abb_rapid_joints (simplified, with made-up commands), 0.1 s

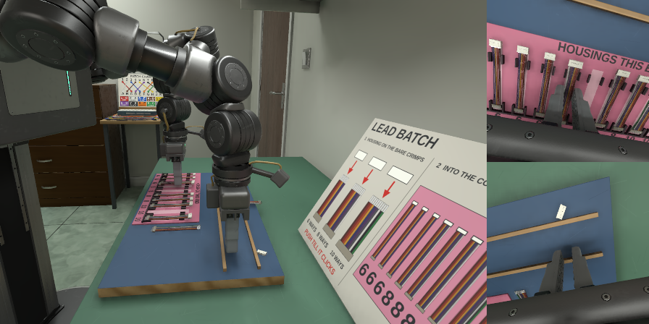R joints 99 8 -126 60 -63 24 -53, 651 -178 46, 0 0 -100, 31 -95 0, 14. L joints 103 14 -119 121 -62 -2 31, 422 121 44, 2 0 -100, 31 -95 1, 13. Torso joints 643. Camera 750 -638 339, -16 95 -28, 98 18 2
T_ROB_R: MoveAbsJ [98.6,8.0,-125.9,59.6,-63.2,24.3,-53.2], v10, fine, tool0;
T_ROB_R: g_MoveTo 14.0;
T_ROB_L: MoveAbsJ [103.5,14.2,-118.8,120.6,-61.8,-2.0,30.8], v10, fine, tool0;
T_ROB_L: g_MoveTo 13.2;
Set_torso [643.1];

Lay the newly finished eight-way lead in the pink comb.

T_ROB_L: MoveAbsJ [103.3,14.1,-118.9,120.5,-61.7,-2.2,30.7], v10, fine, tool0;
T_ROB_L: g_MoveTo 0.1;
